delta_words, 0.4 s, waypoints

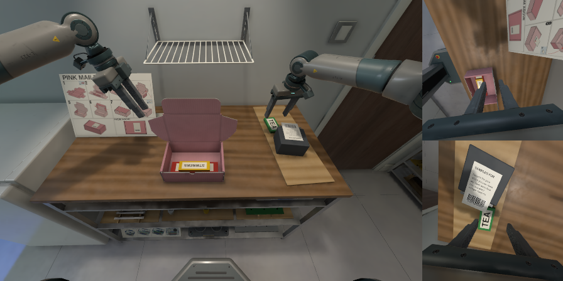R 310 484 619, -3 98 19, -99 0 -16, 82. L -250 357 480, 31 95 0, 0 0 100, 36. Base. Head 0 47. Camera 604, 0 73 68, 100 0 0

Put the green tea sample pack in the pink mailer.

R right 23 down 52 away 34 tipaway 1 cw 3 L right 0 tipaway 0 B500500500
